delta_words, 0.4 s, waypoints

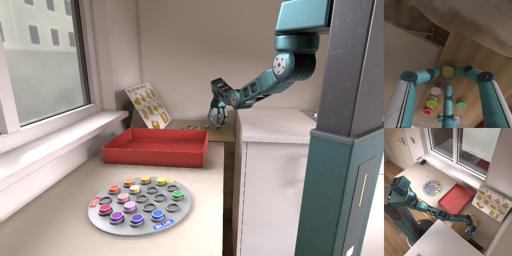R 154 370 1414, 0 100 0, -20 0 -98, 37, tips 0 -27 153, 23 13 152, -23 13 152. Base. Camera 1239, 0 27 96, 100 1 0

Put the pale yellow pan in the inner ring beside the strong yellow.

R left 1 down 20 tipaway 0 open 1t500501500i500500500m500500500 B500500500
